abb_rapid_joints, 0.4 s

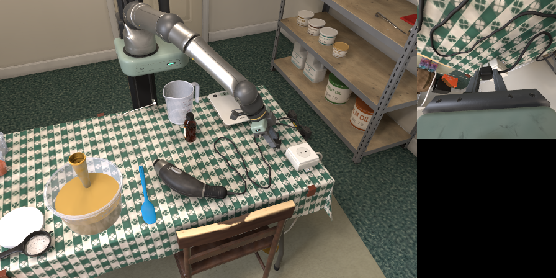R joints -7 69 30 48 -8 42 -38, 773 321 100, 28 45 -85, -82 57 3, 29. Torso joints 492. Base. Camera 1511 -201 965, -67 25 -70, 34 94 1
MoveAbsJ [-7.0,69.0,29.6,47.7,-7.9,42.5,-37.6], vmax, fine, tool0;
g_MoveTo 28.9;
Set_torso [492.1];
Set_base [0.0,0.0,0.0];

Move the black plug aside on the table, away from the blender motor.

MoveAbsJ [-7.8,75.3,31.9,43.1,-8.1,43.2,-44.5], vmax, fine, tool0;
g_MoveTo 19.0;
